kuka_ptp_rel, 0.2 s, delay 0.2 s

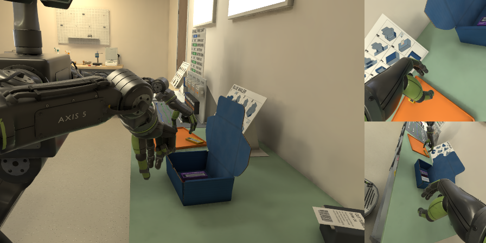R joints 64 96 -56 132 118 -55 -34, 321 -259 209, 9 8 -99, 42 90 11, 30, tips 15 24 124, 23 69 125, 6 70 126, -10 40 66, -21 39 60. L joints 48 70 -49 100 71 -55 6, 516 364 100, 5 3 -100, -94 34 -3, 50, tips 15 -14 124, 24 -79 125, 6 -79 125, -10 -40 66, -21 -39 59. Torso joints 454. Base. Camera 273 -841 473, 19 95 -26, 98 -18 4

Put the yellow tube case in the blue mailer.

R: PTP_REL {A1 0.05, A2 -0.03, A3 0.07, A4 -0.03, A5 0.04, A6 -0.10, A7 0.05}
L: PTP_REL {A1 2.31, A2 -4.11, A3 -1.49, A4 -7.62, A5 -9.45, A6 -4.00, A7 13.49}
